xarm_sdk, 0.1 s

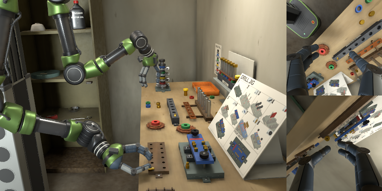R 430 -230 52, 98 -8 -18, 17 82 54, 18, tips 0 -18 146, 12 17 146, -12 17 146. L 482 297 201, 0 0 -100, 77 64 0, 78, tips 0 48 146, 12 -47 147, -12 -47 147. Base. Camera 410 -1038 531, 2 96 -29, 100 -3 -4
right.set_servo_cartesian([430.1, -229.9, 52.1, 108.7, 55.0, 100.8])
right.set_gripper_position(119)
right.move_thumb(0.0, -17.9, 145.5)
right.move_index(11.5, 16.7, 146.1)
right.move_middle(-11.5, 17.0, 146.1)
left.set_servo_cartesian([481.9, 297.0, 200.6, 179.9, 0.2, 129.8])
left.set_gripper_position(527)
left.move_thumb(0.0, 48.1, 145.7)
left.move_index(11.5, -47.3, 146.6)
left.move_middle(-11.5, -47.1, 146.5)
base.move(0.0, 0.0, 0.0)

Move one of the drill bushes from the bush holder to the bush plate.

right.set_servo_cartesian([429.6, -229.7, 44.0, 108.8, 55.0, 98.7])
right.move_thumb(0.0, -18.2, 145.4)
right.move_index(11.5, 16.8, 146.1)
right.move_middle(-11.5, 17.1, 146.0)
left.set_servo_cartesian([482.0, 296.9, 200.6, 179.8, 0.3, 129.8])
left.set_gripper_position(531)
left.move_thumb(0.0, 48.0, 145.8)
left.move_middle(-11.5, -47.5, 146.5)
base.move(0.2, -0.2, 0.0)
